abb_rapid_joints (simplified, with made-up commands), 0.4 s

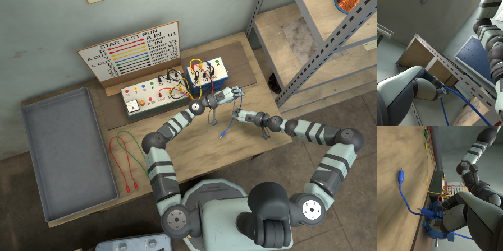R joints 91 48 46 107 -15 3 -139, 511 -98 929, 59 20 -78, 3 96 27, 14, tips 13 21 104, 13 57 105, 5 36 62, -8 34 55. L joints 79 18 56 69 -56 -20 -82, 549 -99 1084, 21 -91 -36, -8 36 -93, 0, tips 12 -35 104, 14 -41 105, 6 -38 53, -8 -37 47. Torso joints 816. Base. Camera 147 166 2268, 24 -2 -97, -10 -100 0
T_ROB_R: MoveAbsJ [91.4,48.0,45.8,107.3,-14.8,3.4,-139.4], v10, fine, tool0;
T_ROB_R: g_MoveTo 13.7;
T_ROB_R: Set_thumb [12.5,20.6,104.4];
T_ROB_R: Set_index [12.6,57.4,105.3];
T_ROB_R: Set_middle [5.3,36.4,62.4];
T_ROB_R: Set_ring [-8.2,33.8,55.4];
T_ROB_L: MoveAbsJ [78.7,17.6,55.9,69.3,-56.3,-20.0,-82.0], v10, fine, tool0;
T_ROB_L: g_MoveTo 0.0;
T_ROB_L: Set_thumb [11.6,-34.9,104.4];
T_ROB_L: Set_index [14.2,-41.3,105.0];
T_ROB_L: Set_middle [5.5,-37.6,53.2];
T_ROB_L: Set_ring [-8.2,-36.6,47.3];
Set_torso [815.7];
Set_base [0.0,0.0,0.0];

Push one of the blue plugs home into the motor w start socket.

T_ROB_R: MoveAbsJ [91.3,47.5,46.0,106.5,-14.8,3.1,-139.0], v10, fine, tool0;
T_ROB_R: Set_thumb [12.6,21.7,104.4];
T_ROB_R: Set_index [12.6,56.5,105.4];
T_ROB_R: Set_middle [5.2,36.4,62.5];
T_ROB_R: Set_ring [-8.2,33.8,54.8];
T_ROB_L: MoveAbsJ [78.8,17.7,55.9,69.4,-56.3,-20.0,-82.0], v10, fine, tool0;
T_ROB_L: Set_thumb [14.0,-50.8,98.2];
T_ROB_L: Set_index [17.0,-27.7,99.3];
T_ROB_L: Set_middle [5.6,-37.6,53.1];
